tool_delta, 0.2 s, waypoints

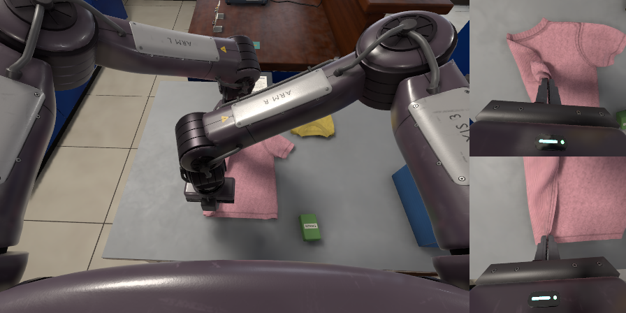R -55 567 209, 0 100 1, 100 0 -4, 3. L 2 538 407, 0 100 0, 90 0 -43, 3. Base. Head 0 57. Camera 605, 0 84 54, 100 0 0

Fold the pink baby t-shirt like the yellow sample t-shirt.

R500504507500500500499 L504511518500500508498 B500500500
